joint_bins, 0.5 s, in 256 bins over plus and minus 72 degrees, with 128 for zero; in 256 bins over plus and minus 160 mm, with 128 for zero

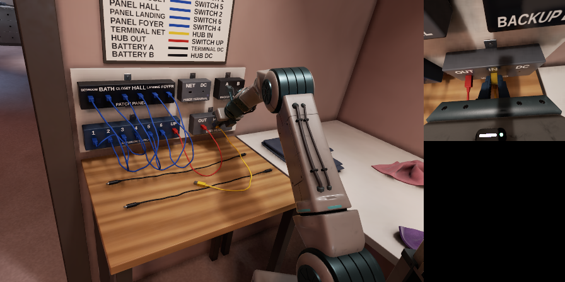R joints 68 44 -11 76 50 27 -56, 309 -716 110, 40 -57 -72, -83 -56 -1, 14. Torso joints 404. Base. Camera 303 333 555, 2 -89 -45, -99 -8 11

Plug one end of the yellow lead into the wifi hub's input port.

128 127 128 129 127 129 128 0 128 128 128 128
